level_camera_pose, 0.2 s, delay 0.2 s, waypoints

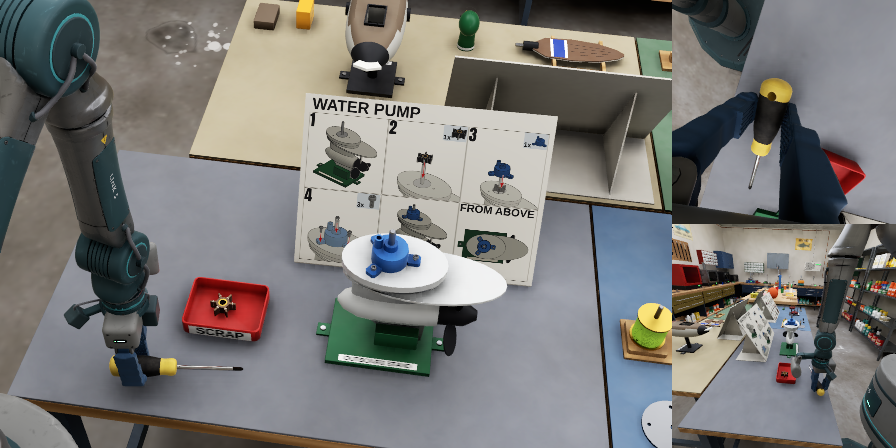R -274 1147 780, 0 100 0, -2 0 100, 32. Base. Camera 1192, 2 73 68, 100 -3 0
R431787445500600500498500600032 B500500500

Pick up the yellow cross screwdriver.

R445768441476597494522512597000
